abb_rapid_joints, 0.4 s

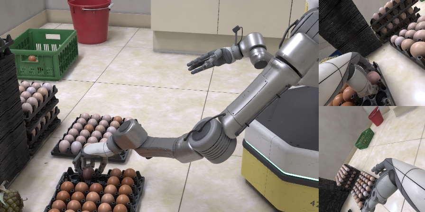R joints -4 26 -32 138 -10 -64 131, 517 -154 311, 61 74 -28, 64 -67 -39, 104, tips 9 -10 133, 25 112 135, 7 113 135, -11 113 131. L joints 32 32 -53 63 -8 -43 84, 754 310 43, 23 7 -97, -93 -27 -24, 37, tips 14 -25 134, 26 -78 135, 7 -79 135, -11 -47 60. Torso joints 98. Camera 32 1475 950, 33 -84 -43, -93 -37 0
T_ROB_R: MoveAbsJ [-4.3,25.6,-31.5,138.4,-10.3,-64.0,131.0], vmax, fine, tool0;
T_ROB_R: g_MoveTo 103.7;
T_ROB_R: Set_thumb [8.8,-9.9,133.1];
T_ROB_R: Set_index [24.9,112.2,134.9];
T_ROB_R: Set_middle [6.5,112.7,135.4];
T_ROB_R: Set_ring [-11.4,113.1,131.4];
T_ROB_L: MoveAbsJ [32.4,31.8,-53.5,62.9,-7.7,-42.9,83.8], vmax, fine, tool0;
T_ROB_L: g_MoveTo 37.4;
T_ROB_L: Set_thumb [14.3,-24.8,134.0];
T_ROB_L: Set_index [25.7,-78.4,135.3];
T_ROB_L: Set_middle [7.1,-78.5,135.0];
T_ROB_L: Set_ring [-10.8,-46.6,60.3];
Set_torso [98.3];

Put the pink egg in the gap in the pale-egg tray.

T_ROB_L: MoveAbsJ [32.4,33.1,-53.1,66.2,-6.3,-45.0,82.4], vmax, fine, tool0;
T_ROB_L: g_MoveTo 22.4;
T_ROB_L: Set_thumb [14.3,-35.7,132.1];
T_ROB_L: Set_index [24.5,-72.1,134.4];
T_ROB_L: Set_middle [6.7,-73.2,133.5];
T_ROB_L: Set_ring [-10.8,-46.8,60.3];
